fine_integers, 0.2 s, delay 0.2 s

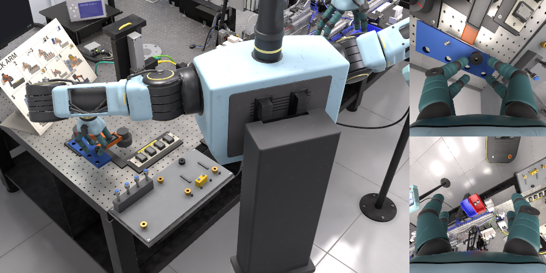R 290 -347 496, 0 0 -100, 0 100 0, 112, tips 19 -66 131, 19 66 131, -19 66 131, -19 -66 131. L 421 408 133, 0 0 -100, -56 -83 0, 30, tips 19 23 131, 19 -23 131, -19 -23 131, -19 23 131. Base. Camera -758 396 1180, 71 -22 -67, -30 -95 0
28984,-34660,49650,2,-31392,-11,11170,1859,-6584,13116,1857,6569,13122,-1857,6569,13122,-1857,-6568,13122,42137,40752,13307,-30047,9114,-32,3024,1860,2309,13085,1857,-2335,13097,-1857,-2303,13091,-1857,2285,13068,0,0,0

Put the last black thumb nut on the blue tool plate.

28982,-34695,49647,1,-31385,-25,11170,1859,-6583,13116,1857,6567,13123,-1857,6567,13123,-1857,-6567,13123,41865,35047,14392,-31391,383,-16,2987,1880,2304,13063,1857,-2382,13128,-1857,-2301,13075,-1857,2305,13067,9,1,3
